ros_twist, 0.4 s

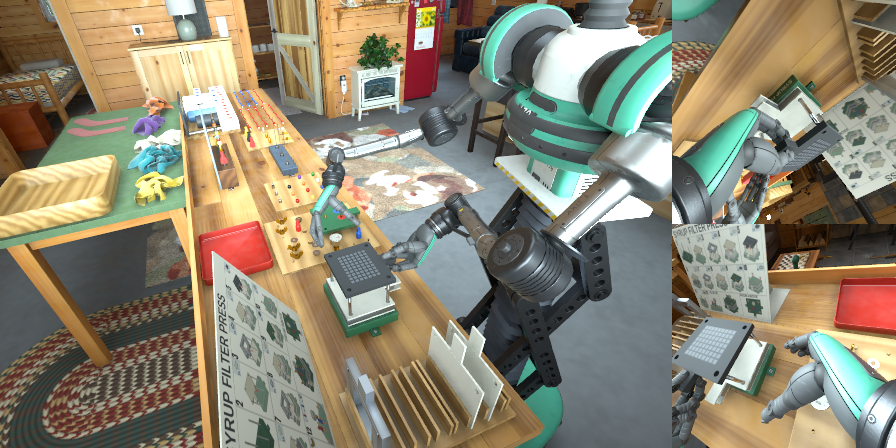R 474 -144 114, -41 61 -68, 91 33 -25, 96, tips 15 -12 123, 21 106 124, 4 106 125, -13 107 122, -28 104 102. L 371 2 125, 98 18 7, -6 -5 100, 5, tips 16 -38 124, 23 -58 125, 7 -57 124, -10 -43 56, -22 -42 51. Base. Camera 528 661 719, -5 -81 -58, -99 10 -5

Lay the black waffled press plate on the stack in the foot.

right_twist: {linear: {x: 0.000, y: 0.000, z: 0.000}, angular: {x: 0.00, y: 0.00, z: 0.00}}
right_gripper: {position: 0.096}
right_thumb: {thumb_x: 0.000, thumb_y: 0.000, thumb_z: 0.000}
right_index: {index_x: 0.000, index_y: 0.000, index_z: 0.000}
right_middle: {middle_x: 0.000, middle_y: 0.000, middle_z: 0.000}
right_ring: {ring_x: 0.000, ring_y: 0.000, ring_z: 0.000}
right_little: {little_x: 0.000, little_y: 0.000, little_z: 0.000}
left_twist: {linear: {x: 0.003, y: -0.001, z: -0.010}, angular: {x: 0.01, y: -0.01, z: 0.00}}
left_gripper: {position: 0.000}
left_thumb: {thumb_x: 0.000, thumb_y: 0.000, thumb_z: 0.000}
left_index: {index_x: 0.000, index_y: 0.000, index_z: 0.000}
left_middle: {middle_x: 0.000, middle_y: 0.000, middle_z: 0.000}
left_ring: {ring_x: 0.000, ring_y: 0.000, ring_z: 0.000}
left_little: {little_x: 0.000, little_y: 0.000, little_z: 0.000}
cmd_vel: {linear: {x: 0.000, y: 0.000}, angular: {z: 0.000}}
